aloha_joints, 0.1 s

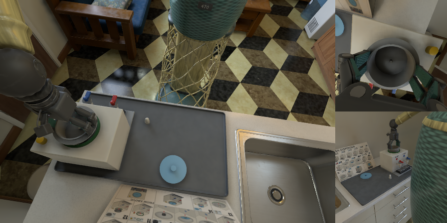R joints 130 35 29 95 125 58 28, 792 -304 236, 0 0 -100, 7 -100 0, 105. Torso joints 812. Base. Camera 919 -3 708, -46 -6 -88, -24 97 6
[2.271, 0.605, 0.510, 1.666, 2.182, 1.006, 0.497, 0.93, 0.812, 0.000, 0.000, 0.000]

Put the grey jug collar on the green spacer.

[2.250, 0.602, 0.504, 1.669, 2.165, 0.980, 0.508, 0.85, 0.812, 0.000, 0.000, 0.000]
